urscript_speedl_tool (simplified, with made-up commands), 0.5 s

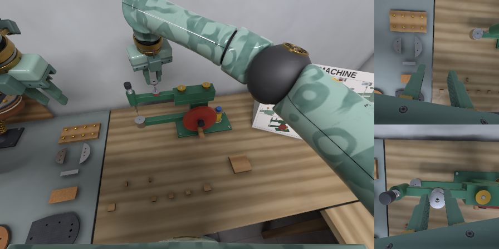R -109 321 438, -10 97 22, 90 0 43, 25. L -336 281 298, 0 98 21, 100 0 0, 37. Base. Head 0 52. Camera 603, 0 79 61, 100 0 0

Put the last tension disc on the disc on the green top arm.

right: speedl(in_tool([-0.007, 0.000, 0.022, 0.00, 0.00, 0.00]), a=5)
right: rq_move(220)
left: speedl(in_tool([0.000, 0.000, 0.000, 0.00, 0.00, 0.00]), a=5)
left: rq_move(168)
set_base([0.000, 0.000, 0.000])
set_head([0.00, 0.00])
